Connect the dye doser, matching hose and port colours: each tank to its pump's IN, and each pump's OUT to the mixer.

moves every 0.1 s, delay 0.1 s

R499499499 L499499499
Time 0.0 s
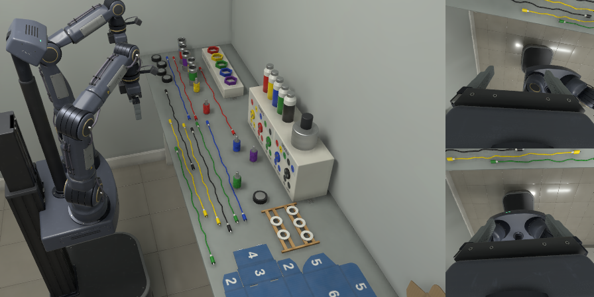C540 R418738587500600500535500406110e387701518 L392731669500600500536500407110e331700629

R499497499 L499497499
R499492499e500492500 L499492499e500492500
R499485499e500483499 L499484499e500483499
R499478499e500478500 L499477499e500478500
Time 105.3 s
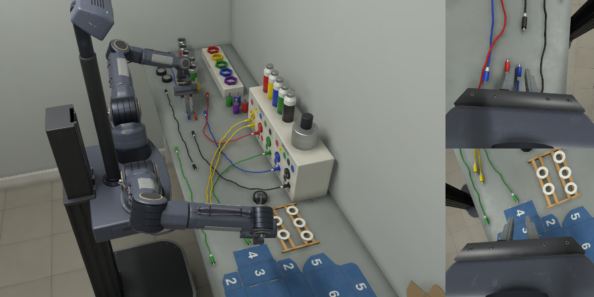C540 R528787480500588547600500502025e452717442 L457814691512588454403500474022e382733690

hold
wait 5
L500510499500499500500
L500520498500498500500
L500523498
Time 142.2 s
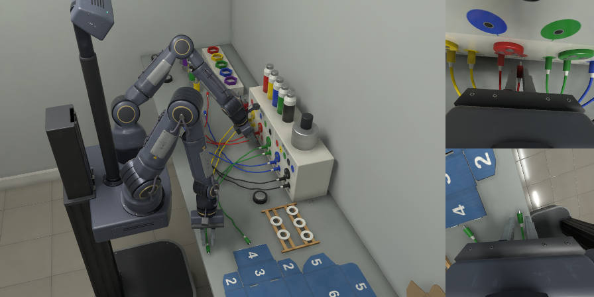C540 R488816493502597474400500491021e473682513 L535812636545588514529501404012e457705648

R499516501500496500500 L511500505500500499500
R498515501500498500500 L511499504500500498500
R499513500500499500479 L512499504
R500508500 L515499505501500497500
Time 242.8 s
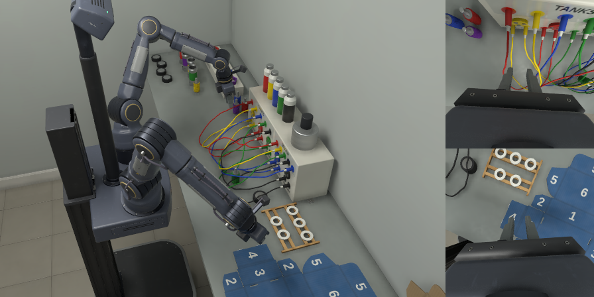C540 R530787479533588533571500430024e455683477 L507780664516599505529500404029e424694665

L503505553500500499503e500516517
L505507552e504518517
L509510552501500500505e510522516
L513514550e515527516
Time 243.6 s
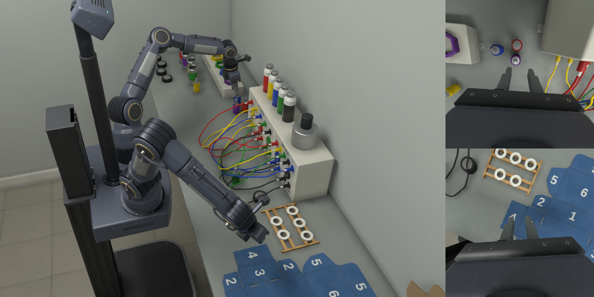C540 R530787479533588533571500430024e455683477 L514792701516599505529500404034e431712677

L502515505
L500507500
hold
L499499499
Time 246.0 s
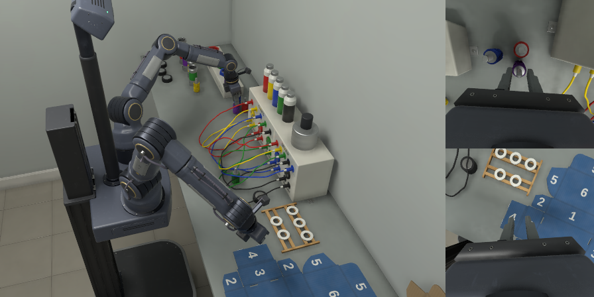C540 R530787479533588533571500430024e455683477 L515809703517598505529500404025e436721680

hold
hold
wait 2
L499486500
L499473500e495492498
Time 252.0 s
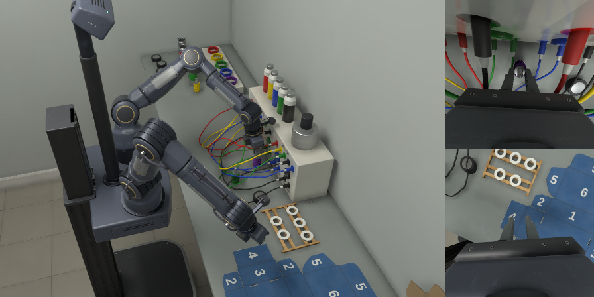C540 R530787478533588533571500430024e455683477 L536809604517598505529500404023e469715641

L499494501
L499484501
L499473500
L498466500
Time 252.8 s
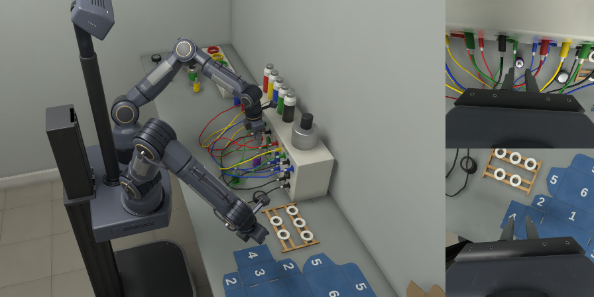C540 R530787478533588533571500430024e455683477 L536786604517598505529500404023e463707642

L484477536498500506504
L480489546498500507500
L478497550498500507506
L479500551498500506500
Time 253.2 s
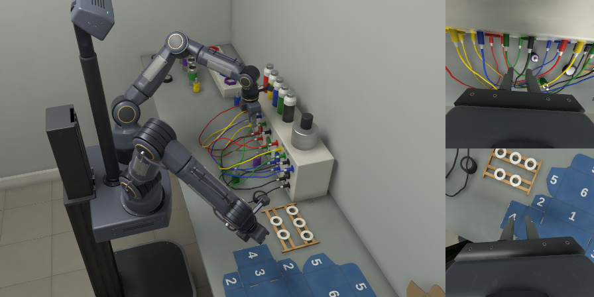C540 R530787479533588533571500430024e455683477 L529777620509600502529500404029e455702649

L481501553499500505500e483503524
L482501553499500504500
L483500552499500503500
L484500553500500502500
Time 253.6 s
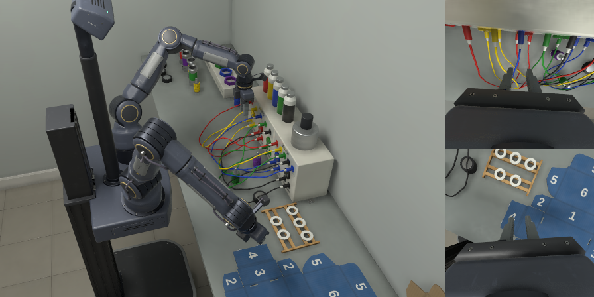C540 R530787479533588533571500430024e455683477 L521778642502600500529499404029e446702659

L485501552
L485501554e485505517
L486502553
L488503554
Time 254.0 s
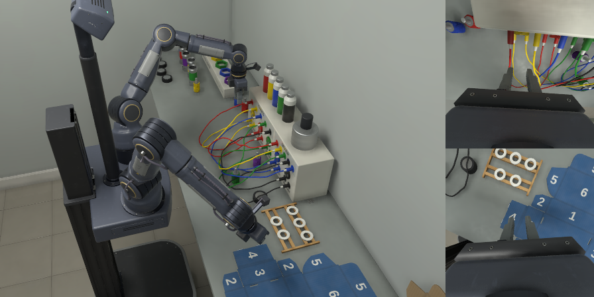C540 R530787479533588533571500430024e455683477 L515778668500600500529500404029e437704667

L490504554500500500503
L493505554
L496507553500500500504
L499510554e509526513
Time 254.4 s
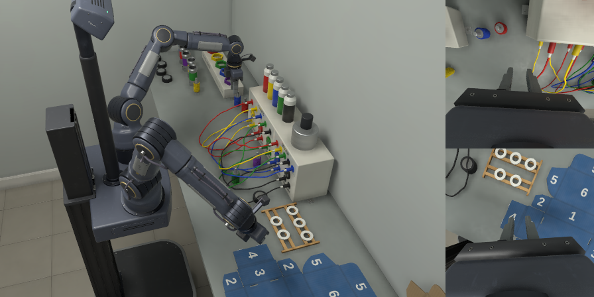C540 R530787479533588533571500430024e455683477 L512780688500600499529499404030e436707671

L504513553e516532511
L509515551e525538507
L511518546501500500503
L510522538
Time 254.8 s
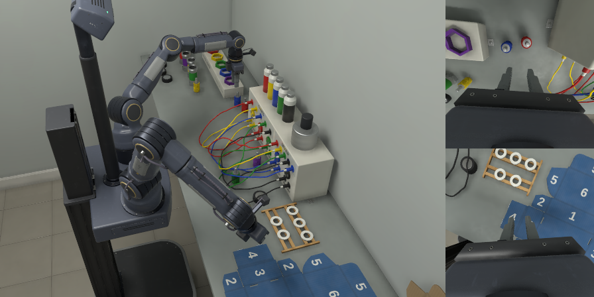C540 R530787479533588533571500430024e455683477 L514786710500600499529499404036e442720676

L508523529
L505522516
L501518506
L500508500
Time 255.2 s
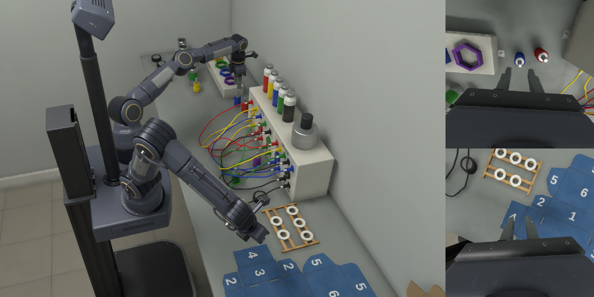C540 R530787479533588533571500430024e455683477 L517796721500600499529499404036e454737674

L499502499
hold
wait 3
L499499498
hold
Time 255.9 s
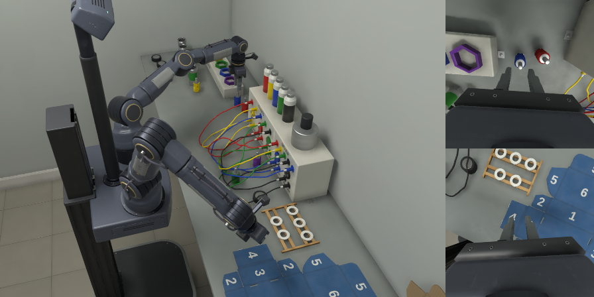C540 R530787479533588533571500430024e455683477 L517798721500600500529500404036e453738675

hold
hold
L499508499
L499516498
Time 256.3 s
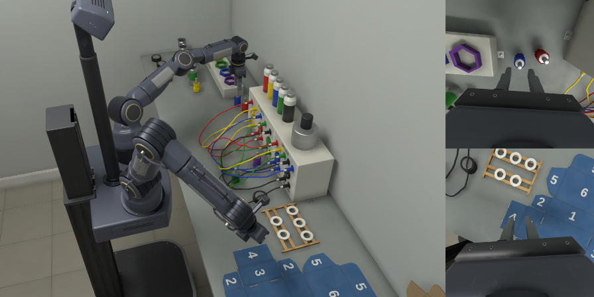C540 R530787479533588533571500430024e455683477 L517798721500600500529500404036e453737675

L498520499
L499518500
L499515499
L499512499
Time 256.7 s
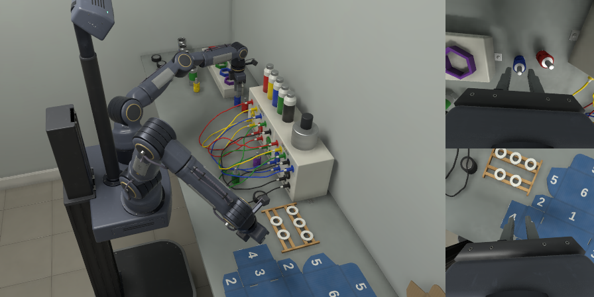C540 R530787479533588533571500430024e455683477 L517806720500600500529500404036e453740676

hold
L499502500
hold
L499499499500500500465
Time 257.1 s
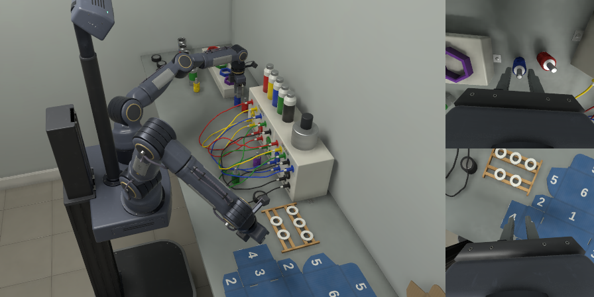C540 R530787479533588533571500430024e455683477 L517809720500600500529500404036e453741676

hold
hold
hold
hold
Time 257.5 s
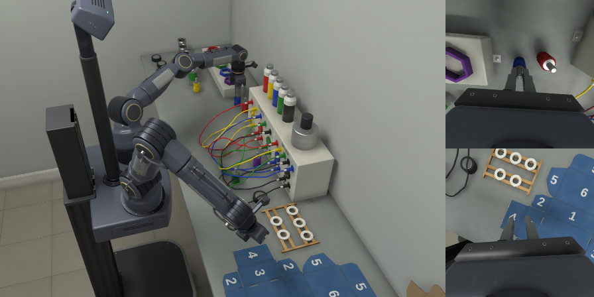C540 R530787479533588533571500430024e455683477 L517808720500600500529500404011e453741676

hold
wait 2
L498487500
L498474500
L499460499
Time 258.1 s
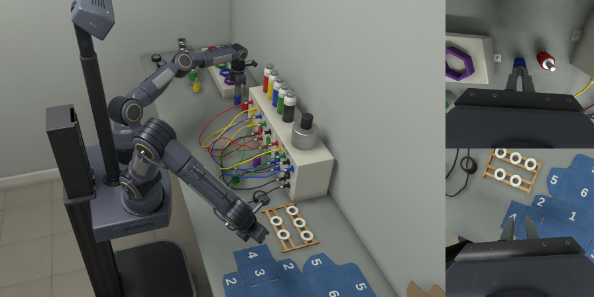C540 R530787479533588533571500430024e455683477 L517804721500600500529500404010e452739676

L499452498
L497449492
L494452485
L490460475e476462503
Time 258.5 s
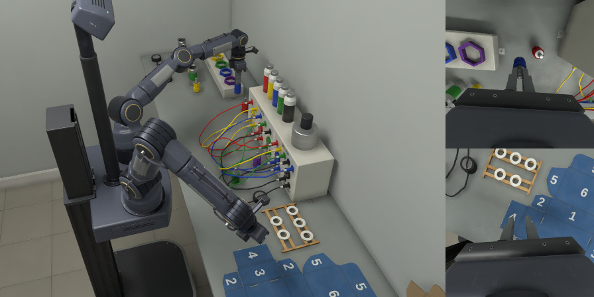C540 R530787479533588533571500430024e454683477 L517786718500600500529500404010e453733673

L487471466
L485477460
L485478456
L487480451
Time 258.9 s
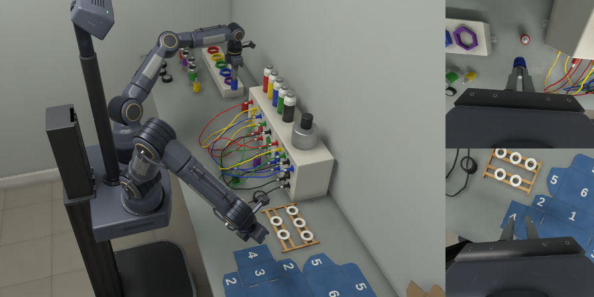C540 R530787479533588533571500430024e455683477 L512774704500600500529500404010e440715674

L490483450
L494487448
L496490447
L498493446e496487489
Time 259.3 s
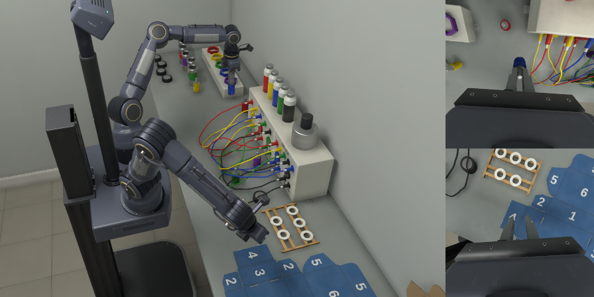C540 R530787479533588533571500430024e455683477 L508767680500600500529500404010e431700667

L500494447e500491490
L502496447e504492489
L503498448e508493488
L503499446e510494488
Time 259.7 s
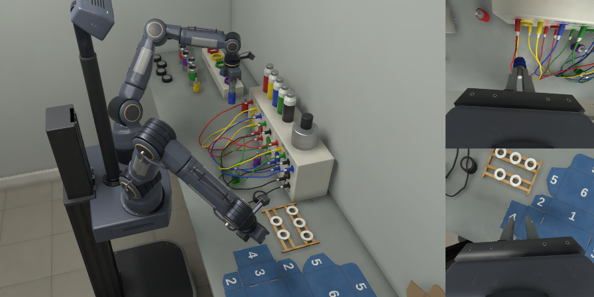C540 R530787479533588533571500430024e455683477 L510765657500600500529500404010e432696662

L504499447e512496488
L504501449e514498488
L503504453e515500488
L502512464e515503492
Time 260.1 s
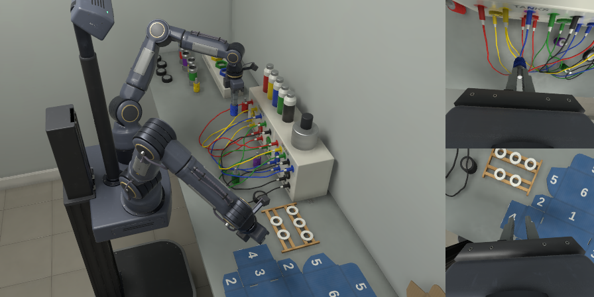C540 R530787479533588533571500430024e455683477 L511766638500600500529500404010e436695659

L500522478
L499530492
L499532498
L499532500
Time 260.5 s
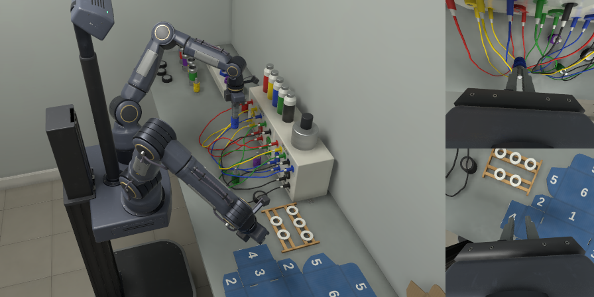C540 R530787479533588533571500430024e455683477 L512776629500600500529500404010e441697657

L499532501
L499532501
L499532500e511514506
L499532501
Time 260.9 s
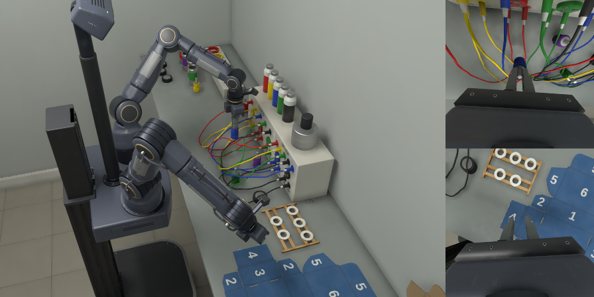C540 R530787478533588533571500430024e455683477 L512792629500600500529500404010e446702659

L499532501
L499528500
L499524500
L499518500
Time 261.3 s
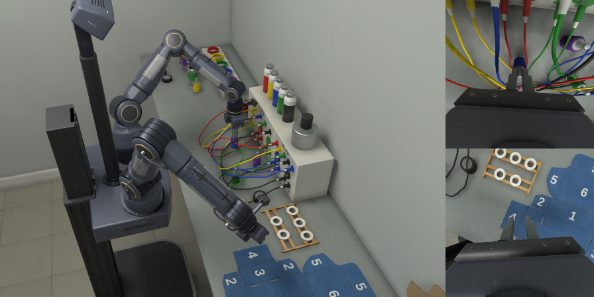C540 R530787479533588533571500430024e455683477 L512803629500600500529500404010e450707660

L498513500
L499506500
hold
hold
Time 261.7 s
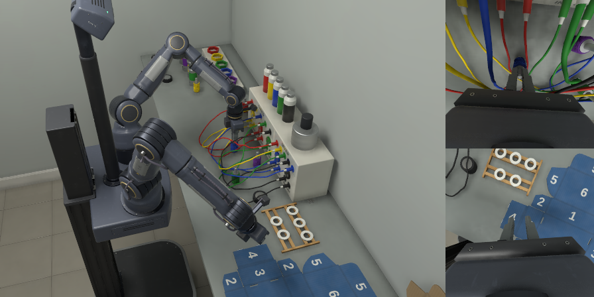C540 R530787479533588533571500430024e455683477 L512808629500600500529500404010e452709660

hold
hold
hold
L499499501
hold
hold
L499499501500500500512
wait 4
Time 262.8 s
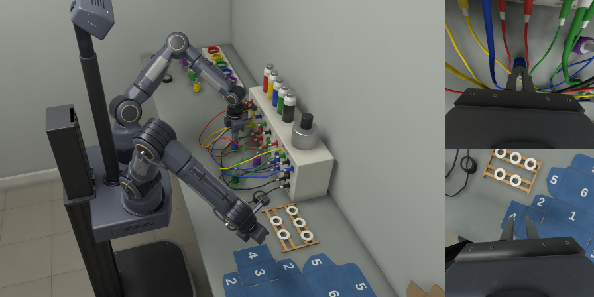C540 R530787479533588533571500430024e455683477 L512808630500600500529500404022e452709660

hold
hold
L498493500
L498482500
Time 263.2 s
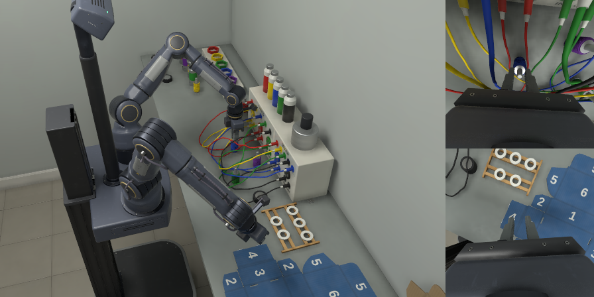C540 R530787479533588533571500430024e455683477 L512808630500600500529500404022e452709660

L499472500e491490500
L499465500e489489499
L499459502e486485497
L499451502e484483496
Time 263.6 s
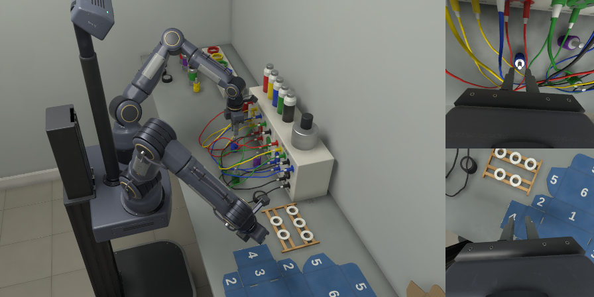C540 R530787479533588533571500430024e455683477 L512796630500600500529500404022e448705660

L498457515
L495473534500500500504
L494486548
L494493554500499500506
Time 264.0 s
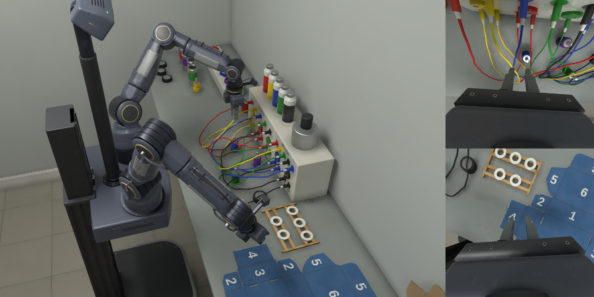C540 R530787478533588533571500430024e455683477 L511780639500600500529500404022e440699660

L494498554
L495499553500500500507e490508515
L496500554e493511515
L498501553e497512513
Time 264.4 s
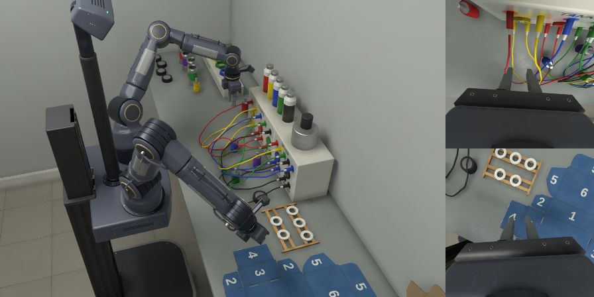C540 R530787479533588533571500430024e455683477 L509779665500600499529499404029e433701667

L499503555e501514513
L501505553e504517513
L504507553
L507509551501500500504
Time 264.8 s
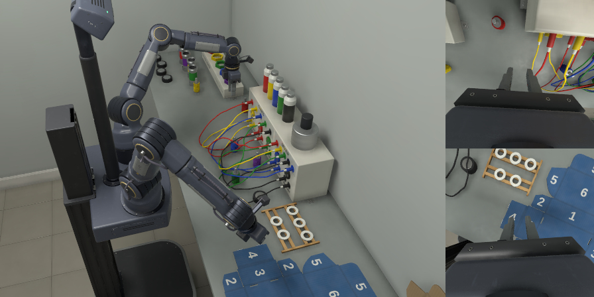C540 R530787479533588533571500430024e455683477 L509781685500600499529499404029e433706671

L515511548
L525514541500500500507
L532519528
L533524515
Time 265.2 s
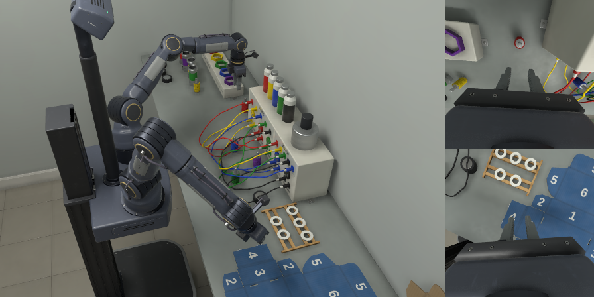C540 R530787479533588533571500430024e455683477 L517787704500600499529499404036e443719674

L525525505
L513522501
L504514500
hold
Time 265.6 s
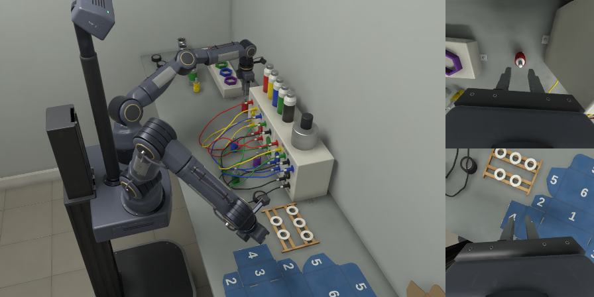C540 R530787479533588533571500430024e455683477 L526797707500600499529499404036e457734670

hold
hold
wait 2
L499499499
L499499498
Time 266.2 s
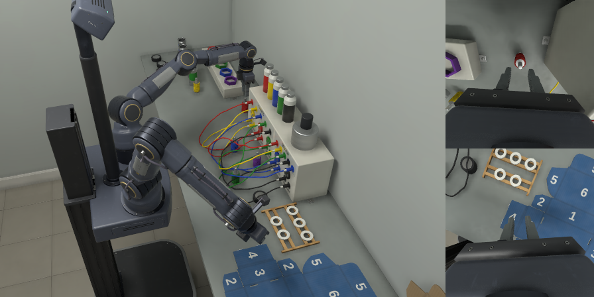C540 R530787479533588533571500430024e455683477 L526797707500600499529500404036e457735670

hold
hold
L499509499
L499518499501500500500
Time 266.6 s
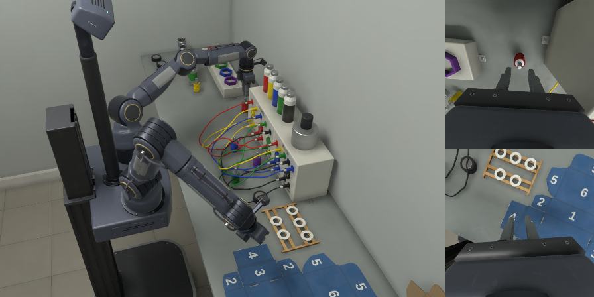C540 R530787479533588533571500430024e455683477 L526797707500600500529500404036e457734670

L498521499
L498517500
L499515500
L499512500
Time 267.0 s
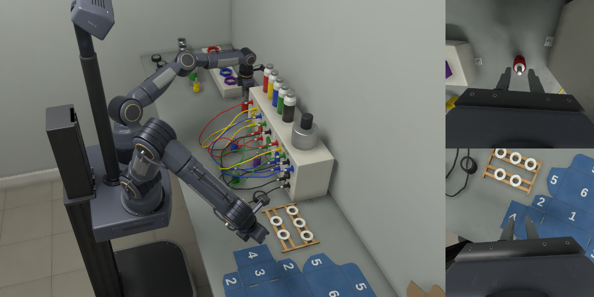C540 R530787479533588533571500430024e455683477 L526806707500600500529500404036e457737672

L499507500
hold
L499499499
L499499499500500500464
hold
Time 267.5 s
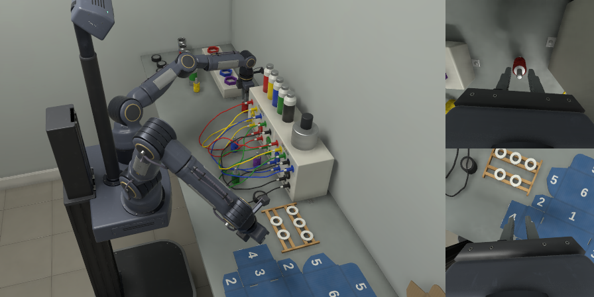C540 R530787479533588533571500430024e455683477 L526809707500600500529500404036e457738672

hold
hold
hold
hold
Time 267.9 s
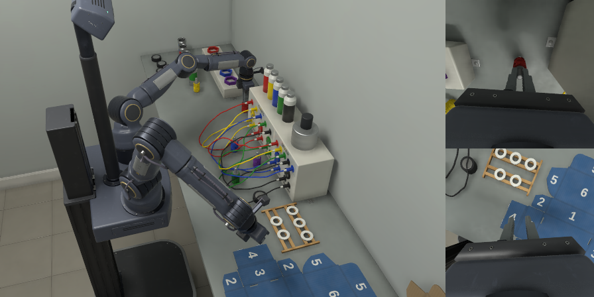C540 R530787479533588533571500430024e455683477 L526809707500600500529500404011e457738672

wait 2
L496489499
L492478499
L478473499e474473512
L464477497
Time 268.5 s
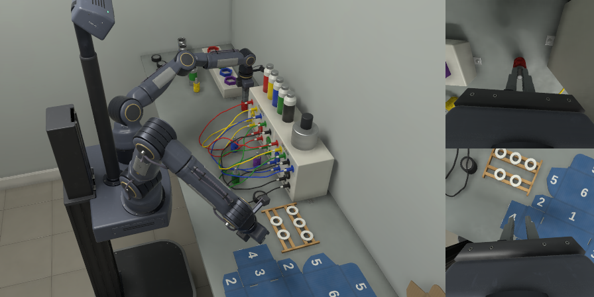C540 R530787479533588533571500430024e455683477 L525804707500600501529501404011e455735672

L454483497
L451490496
L449495496499500500500
L448498496
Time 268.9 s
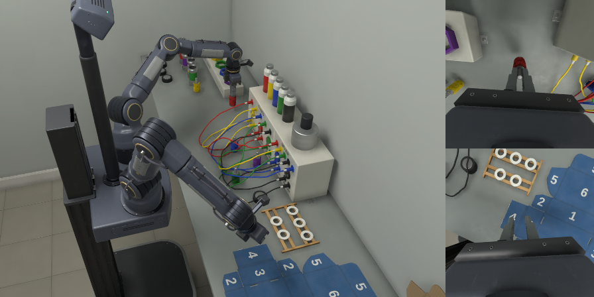C540 R530787479533588533571500430024e455683477 L508797705500600501529501404011e437719678

L449501495e459478502
L450504496
L458510497
L468517497
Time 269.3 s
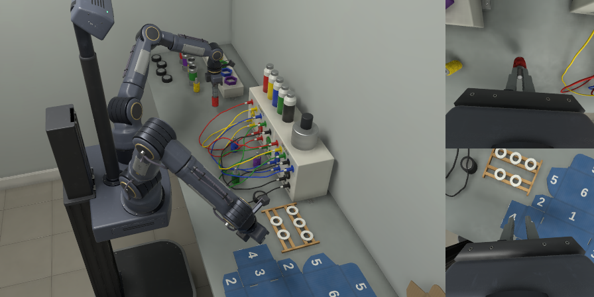C540 R530787479533588533571500430024e455683477 L486798704500600500529500404011e418708679

L482520498
L493518499
L499514500
L499510500
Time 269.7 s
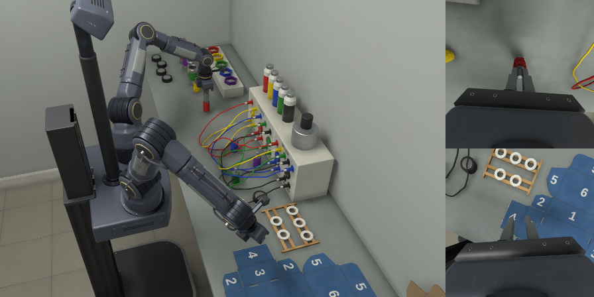C540 R530787479533588533571500430024e455683477 L478806703500600500529500404011e414708679

L499505500
hold
hold
L500500499500500500520
hold
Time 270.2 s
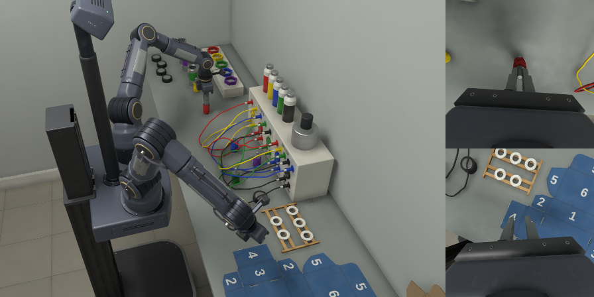C540 R530787479533588533571500430024e455683477 L478809703500600500529500404011e415709680

hold
hold
L499499500
hold
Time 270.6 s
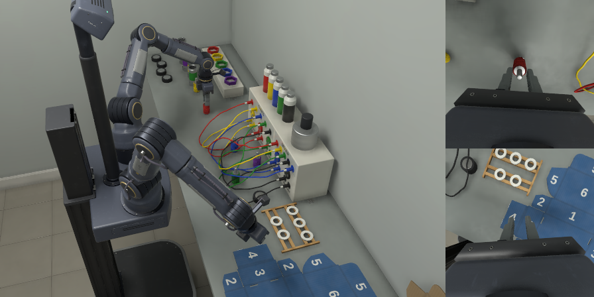C540 R530787479533588533571500430024e455683477 L478809703500600500529500404031e415709680

L499497500
L499488500
L498476500500500500504
L496465500e490485491
L493458500500500500509e486482489
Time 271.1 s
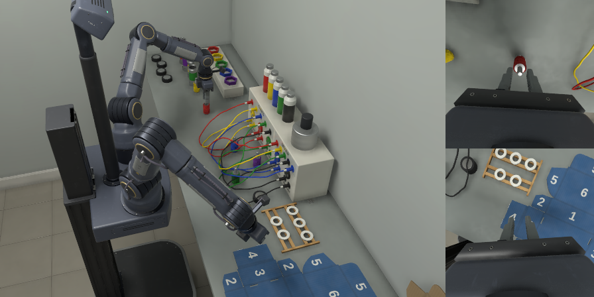C540 R530787479533588533571500430024e455683477 L478804703500600500529500404031e414707679

L481457501
L470462502500500500512
L464470503
L466475503
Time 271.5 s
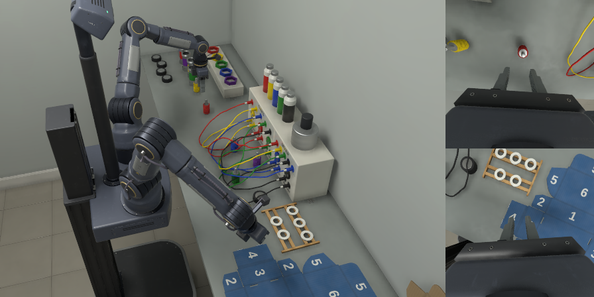C540 R530787479533588533571500430024e455683477 L469785704500600500529500404043e403695670

L472481502
L481487502
L490494501
hold
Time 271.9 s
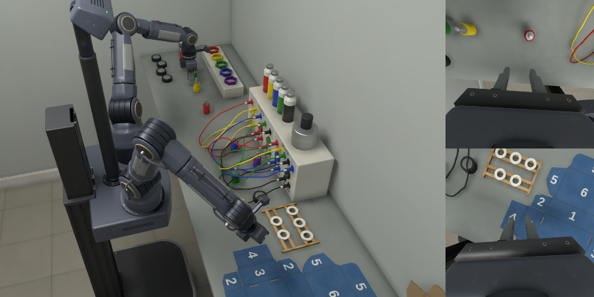C540 R530787479533588533571500430024e455683477 L459778705500600500529500404043e398690664

hold
L499499500
hold
hold
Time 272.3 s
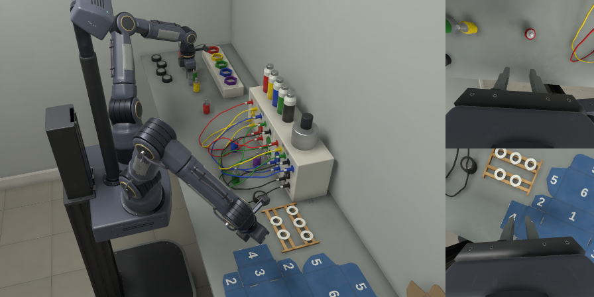C540 R530787479533588533571500430024e455683477 L459778705500600500529500404043e398690664

hold
hold
hold
hold
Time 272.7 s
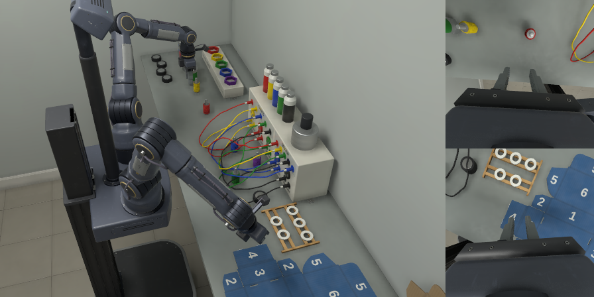C540 R530787479533588533571500430024e455683477 L459778705500600500529500404043e398690664

done
